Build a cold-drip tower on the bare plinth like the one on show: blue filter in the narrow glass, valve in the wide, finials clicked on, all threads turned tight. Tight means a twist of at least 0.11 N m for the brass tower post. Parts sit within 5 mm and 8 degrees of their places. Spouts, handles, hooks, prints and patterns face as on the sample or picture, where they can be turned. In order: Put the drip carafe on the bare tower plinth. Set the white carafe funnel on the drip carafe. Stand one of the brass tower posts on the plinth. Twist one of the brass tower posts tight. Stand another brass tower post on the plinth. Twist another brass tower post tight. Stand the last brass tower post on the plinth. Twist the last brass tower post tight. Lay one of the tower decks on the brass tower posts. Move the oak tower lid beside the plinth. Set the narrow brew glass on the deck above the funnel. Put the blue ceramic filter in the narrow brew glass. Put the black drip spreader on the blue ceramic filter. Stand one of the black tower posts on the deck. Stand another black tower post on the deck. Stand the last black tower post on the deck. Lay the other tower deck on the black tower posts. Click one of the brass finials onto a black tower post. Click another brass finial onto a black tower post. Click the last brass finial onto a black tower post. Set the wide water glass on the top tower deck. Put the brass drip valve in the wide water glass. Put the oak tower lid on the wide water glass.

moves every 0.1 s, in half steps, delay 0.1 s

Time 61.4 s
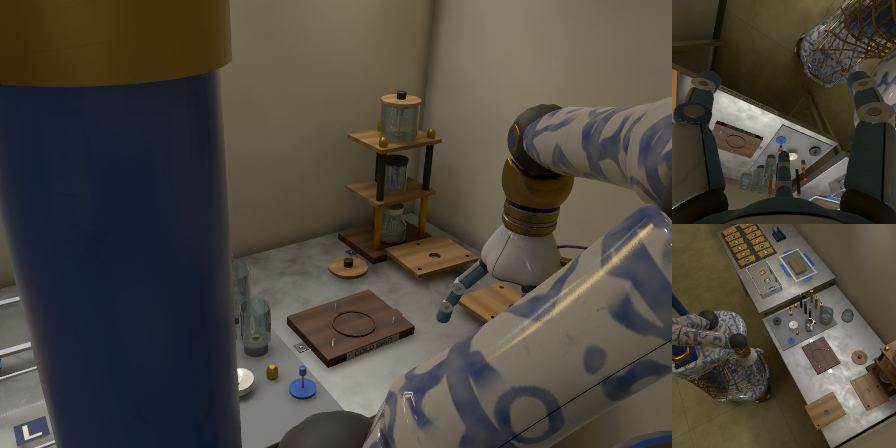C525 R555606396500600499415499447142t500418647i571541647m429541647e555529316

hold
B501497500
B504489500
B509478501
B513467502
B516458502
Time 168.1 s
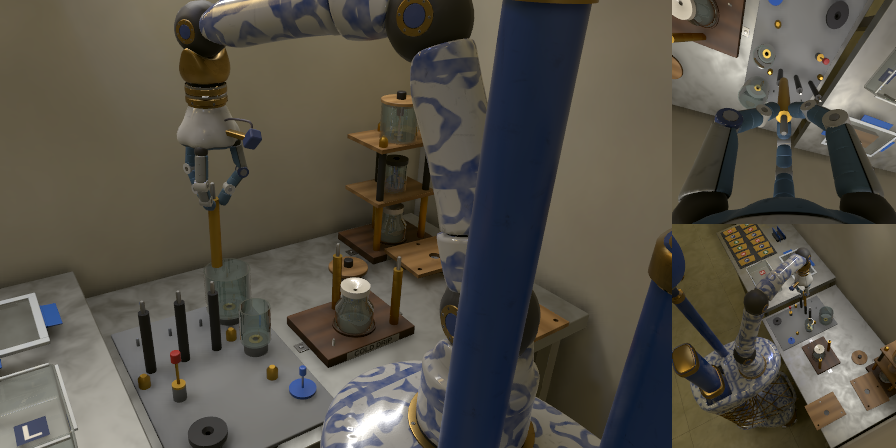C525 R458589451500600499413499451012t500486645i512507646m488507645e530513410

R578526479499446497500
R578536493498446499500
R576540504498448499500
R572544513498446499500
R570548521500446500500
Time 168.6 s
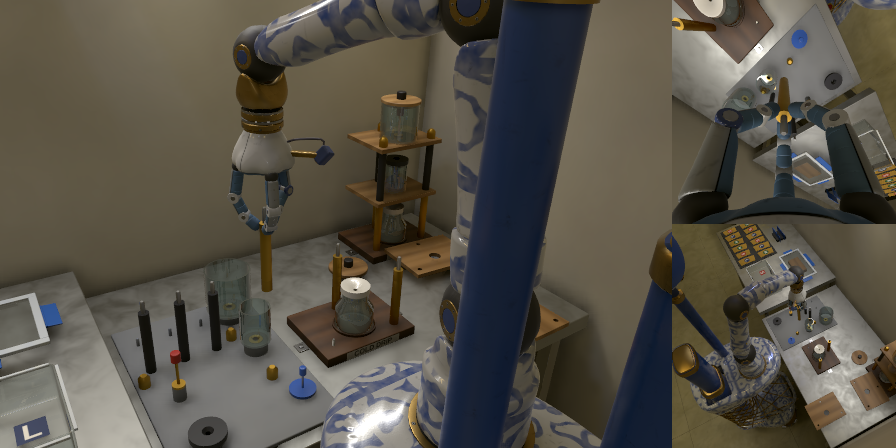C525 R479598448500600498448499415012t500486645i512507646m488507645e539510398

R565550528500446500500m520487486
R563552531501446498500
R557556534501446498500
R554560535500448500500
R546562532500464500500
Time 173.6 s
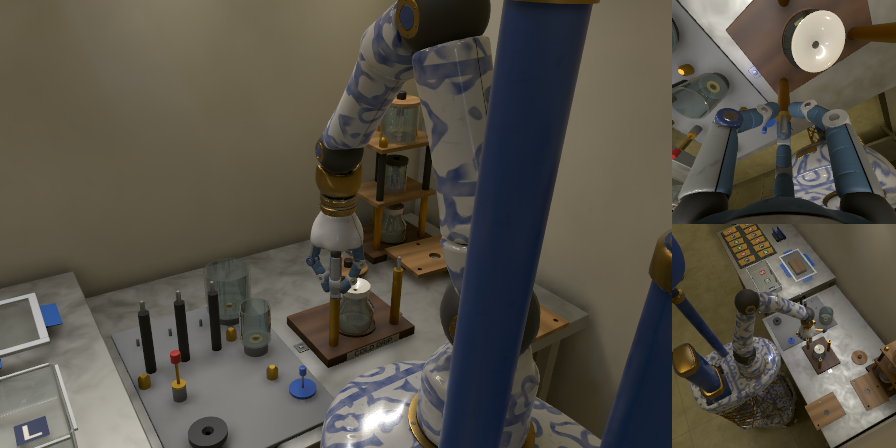C525 R503633461501600499583499445012t500486645i512507646m488507645e527513408

hold
hold
R500500500t499513493i484490490m516490490
R500500500500496500500t500504498i494496497m506497497
R500500500500478500500t500499500i501500500m499500500
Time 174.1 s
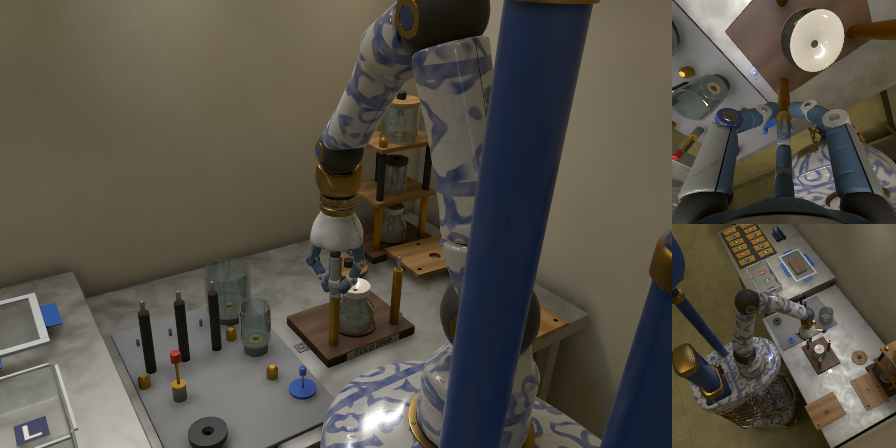C525 R503633461501600499584499445012t500486646i512507646m488507645e527513408

R500500500500452500500t500499500i501501500m499501500
R500500500500424500500t500498500i501501500m499501500
R500500500501402498500t500498500i502501500m499501500
R500500500501392498500t500495500i505502500m496503500
R500500500500390500500t500495500i505502500m496503500
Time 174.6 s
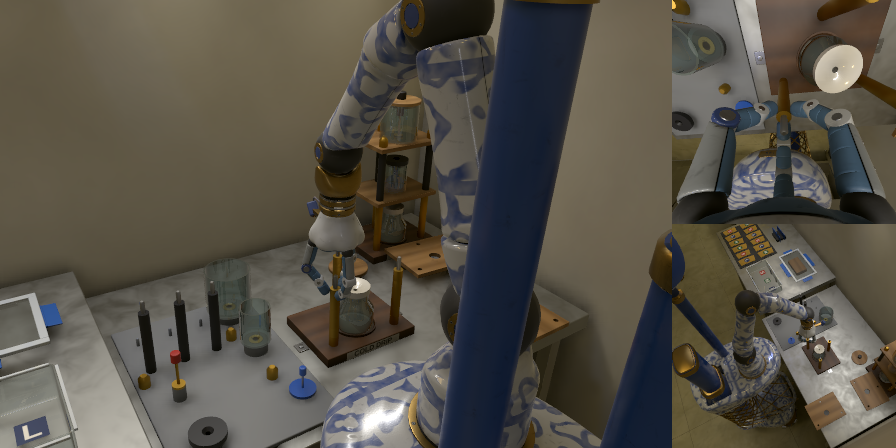C525 R503633461501600500599499516019t500482646i515509646m485508646e529513409

R500500500500390500500
R500498500501390498500t500498501m498501501
R501498498499390497500
R503500499499390497500
R502500501500390500500i501500500m499500500
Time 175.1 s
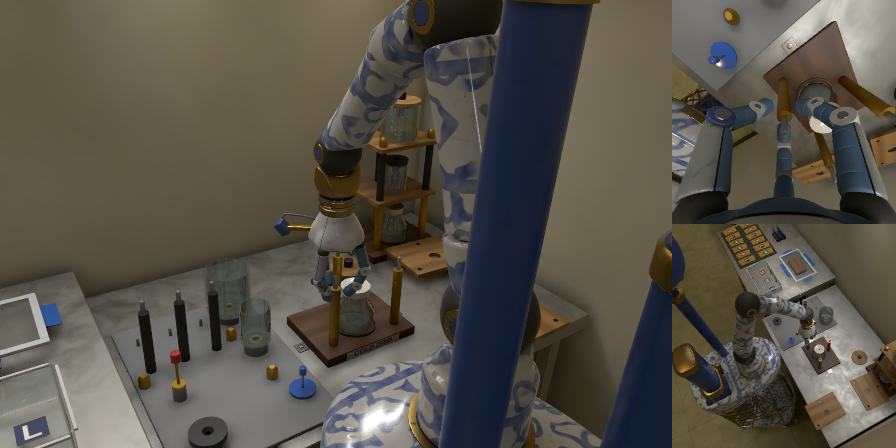C525 R503633461501600501536499593028t500478647i519511646m481511647e531513409

R500500500500392500500
R499500502499392497500
R499500502499392497500
R500500500498390499500
R501498498500390500500
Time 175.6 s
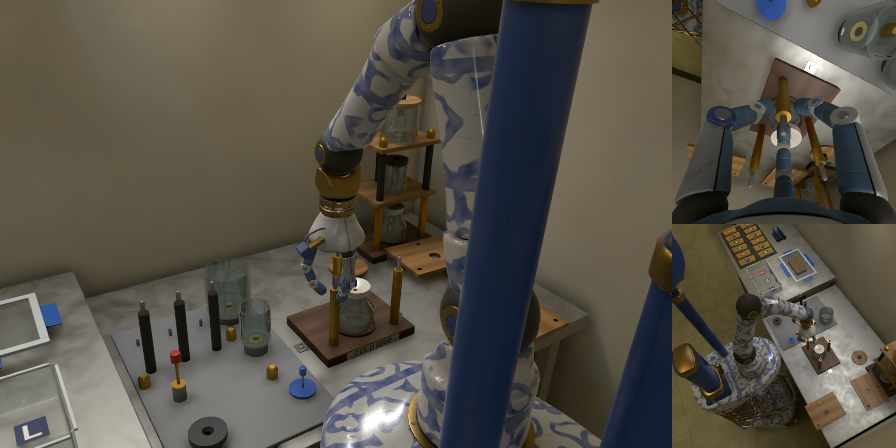C525 R503633461500600501438500579029t500478647i519511646m480511647e534513411

R500500500500390500500
R500500500499390497500
R499500502499390497500
R500500500500392500500
R502500501500392500500
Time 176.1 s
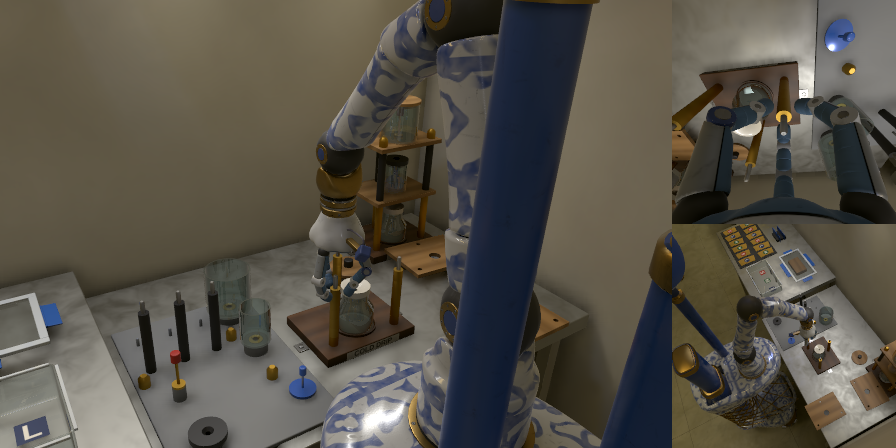C525 R503633461499600500401499487029t500478647i520511646m480511647e536513412

R502498501499390497500t500503500i498499500m502499500
R500498500499390497500t500506500i493496500m507496500
R500500500499390497500i491495500m504498500
R500500500498390499500t500506500i496498500m505498500
R500500500498394499500t500505500i496498500m505498500e516502513
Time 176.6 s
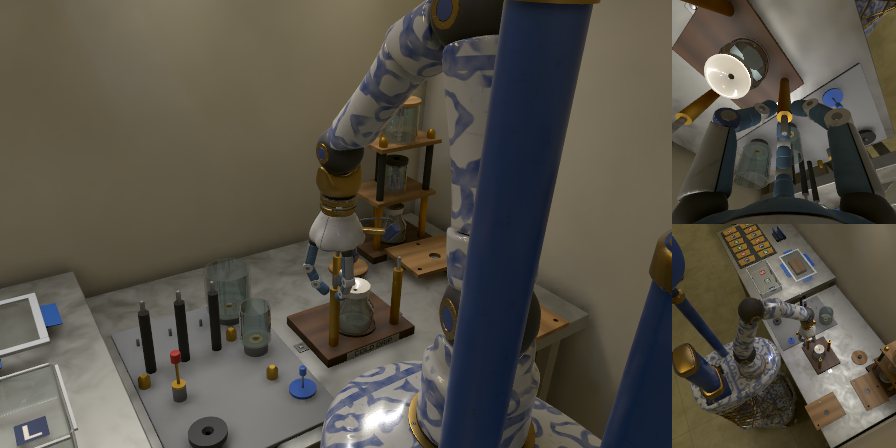C525 R503633461500600499461499408017t500484647i514508647m485508647e538513414

R500500500500414500500t500504498i496497497m505497497
R500500500500442500500t500507496i489493494m510494494
R500500500500490500500t500512493i484490490m516491490
R500500500500538500500t500510495i488492493m513494493
R500498500500576500500t500507496i491494494m510495494
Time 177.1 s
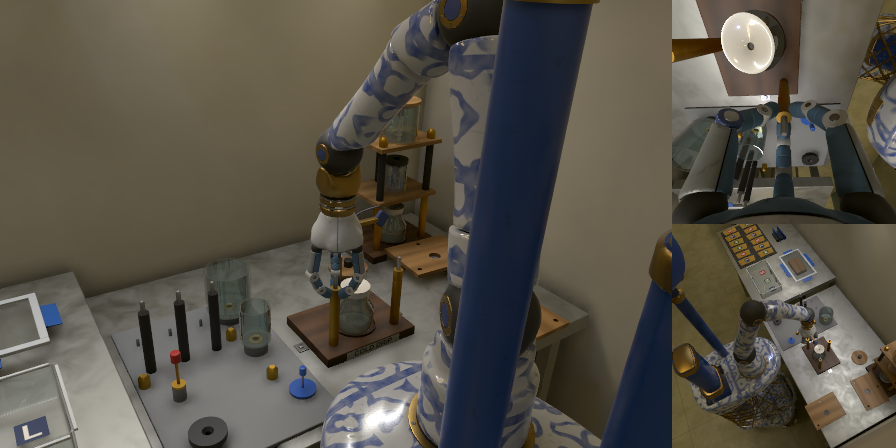C525 R503633461501600499491499400013t500486646i512507646m487507646e539514415

R500498500499598502500i490494494m511495494
R500498500501608503500t500509495i488493492m512493493
R500498500502610501500t500510495i485493492m513492493
R500498500500610500500t500511495i485492491m513492492
R502498501499610502500
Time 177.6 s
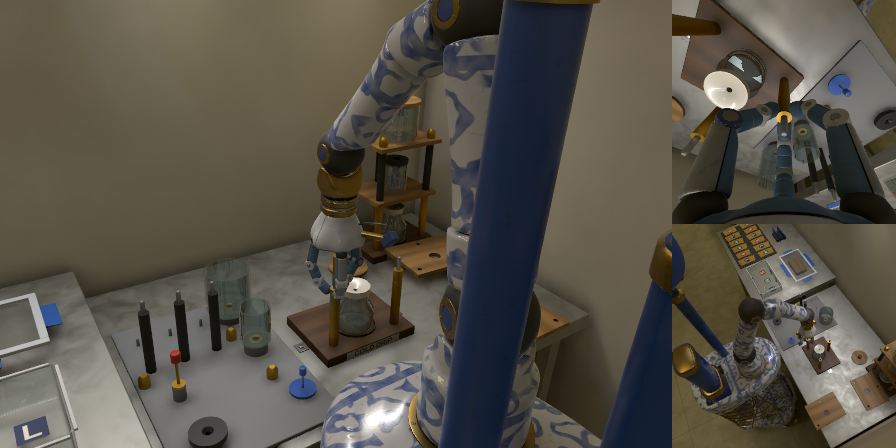C525 R503633461500600499412499453013t500486646i513507646m488507646e537513413

R500498500499610502500
R500498500499610502500
R500498500499610502500
R500498500499610502500
R500498500500610500500
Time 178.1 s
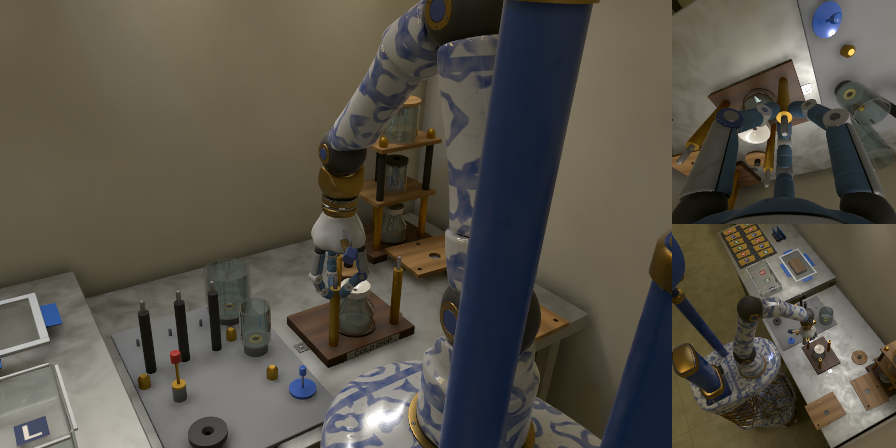C525 R503633461499600500414499552013t500486646i513507646m488508646e535513412

R500498500500610500500
R500498500499608502500i484493491m513491492
R500498500499610502500
R500498500499610502500
R500498500500610500500
